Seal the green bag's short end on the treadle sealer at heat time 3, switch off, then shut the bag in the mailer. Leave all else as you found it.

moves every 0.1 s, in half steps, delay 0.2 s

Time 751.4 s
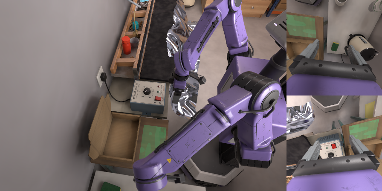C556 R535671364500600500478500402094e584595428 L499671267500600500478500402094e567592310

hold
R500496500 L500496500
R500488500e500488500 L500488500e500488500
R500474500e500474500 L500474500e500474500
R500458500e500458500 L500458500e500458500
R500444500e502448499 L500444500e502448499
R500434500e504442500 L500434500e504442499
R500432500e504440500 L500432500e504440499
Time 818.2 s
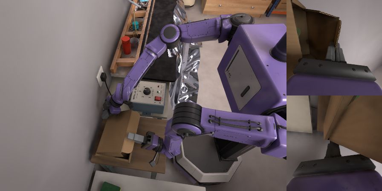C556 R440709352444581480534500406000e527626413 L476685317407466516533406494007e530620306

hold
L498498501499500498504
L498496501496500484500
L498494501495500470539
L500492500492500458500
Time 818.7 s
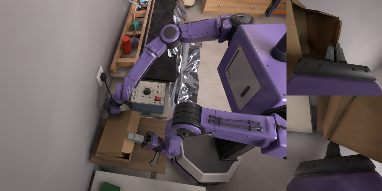C556 R440709352444581480534500406000e527626413 L476685317407466516533406494011e529620306

L506490498492500452539
L525488497491500450500
L545486495493500449500e509404428
L570486492493500453500e514410441
L582484490497500458500e518420446
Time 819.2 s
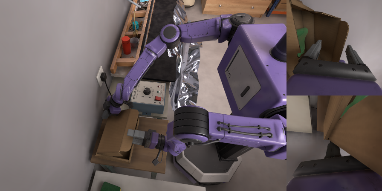C556 R441709352445581480534500406000e527626413 L477684317402492517508400499080e528606294

L565482501508498465500
L537478514521494471500
L514476525530490473500
L501474530535488474500
L497474531537488475500
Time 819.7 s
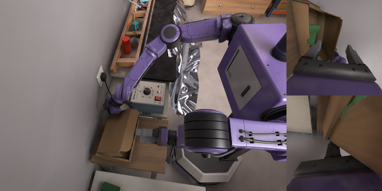C556 R441709352445581480534500406000e527626413 L489681316403519516481402498080e531591283

L495474532537486475500
L495474532537486475500
L496474534537486475500e516496442
L496474534537486475500e516502442
L496474534537488475500
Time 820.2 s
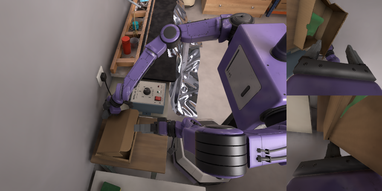C556 R441709352445581480534500406000e527626413 L489675323407533513464412470080e534586270

L496474534538488477500
L497476531534488478500
L499482524526490484500
hold
hold
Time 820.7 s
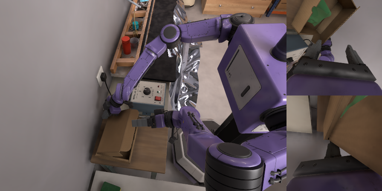C556 R441709352445581480534500406000e527626413 L488671328411544515455427448080e537587262

hold
hold
hold
L480500499500506500500
L465502498500510500500
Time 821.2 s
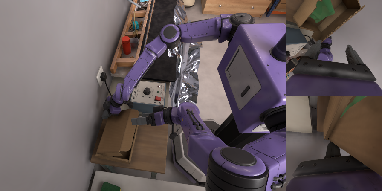C556 R441709352445581480534500406000e527626413 L488670330413547515454432443080e537587260

L459508499500510500500
L464512501e498518488
L474514504
L482514503
L490518502
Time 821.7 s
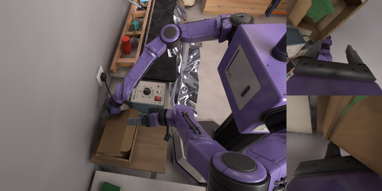C556 R441709352445581480534500406000e527626413 L483671330414547519451432445080e538588258

L496524500
L498528501
L500528500
L502530499
L504532499
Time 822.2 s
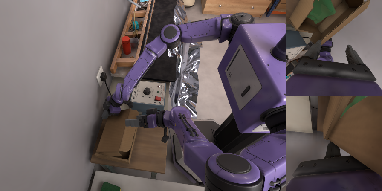C556 R440708352445581480533500406000e527626413 L482674330414548520450433445080e536591258

L504532499
L502534499
L502540499e487530511
L500546500e486536509
L496546500
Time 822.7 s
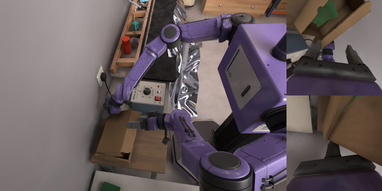C556 R440708352444581481534500406000e527626413 L483679330414547520450433445080e535594260

L492544501
L487540501
L484536502
L482534503
L480532503
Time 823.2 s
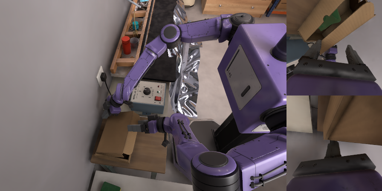C556 R441708352444581481534500406000e527626413 L482688330414547520450433445080e532601262

L480530503
L480524503500500500494
L485522506
L490518506498498501494
L494516507499498503500
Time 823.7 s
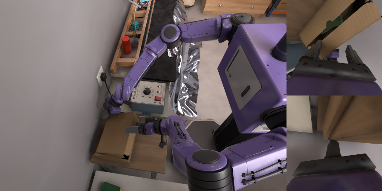C556 R440708352444581481533500406000e527626413 L480693331414547520450433445074e531605264

L497516508499498503494
L499518509
L501518508500498500494e495520510
L503518507
L503516507500498500494
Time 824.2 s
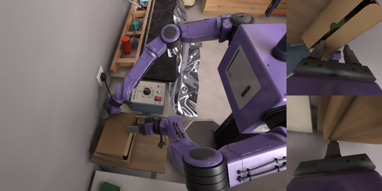C556 R440708352444581481533500406000e527626413 L479696332414547520450432446063e530607266

L505516509
L504514509501500502494
hold
L500506504502500499494
hold
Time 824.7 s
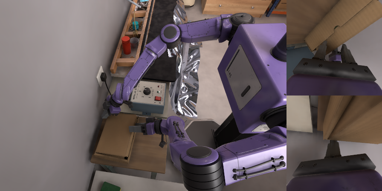C556 R440708353444581481533500406000e527626413 L481700333414547519451432446047e529610268

hold
L496502501500498500500
hold
hold
hold
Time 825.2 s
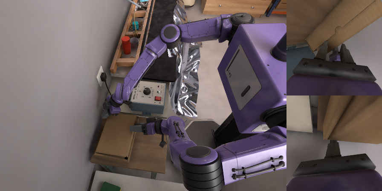C556 R440708353444581481533500406000e527626413 L481700333414547520450433445042e529610268

L494508502497496486512
L497514503495492470526
L503522507493492460500
L512524508492494458500e501486502
L514532508494496468500e499502503
